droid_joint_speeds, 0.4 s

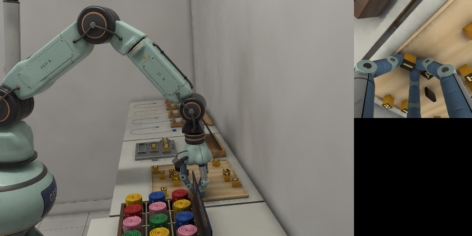R joints 11 42 91 3 39 -120, 522 -106 830, 0 0 -100, -28 96 0, 15, tips 0 -26 147, 8 7 146, -7 7 147. Torso joints 268. Base. Camera 403 -1138 1326, 6 96 -25, 99 -8 -6

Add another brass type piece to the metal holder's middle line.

[0.00, -0.05, 0.01, 0.00, 0.03, 0.00, 1.00, 0.000, 0.000, 0.000, 0.000, 0.000, 0.000, 0.000, 0.000, 0.000, 0.000, 0.000, 0.000, 0.000]
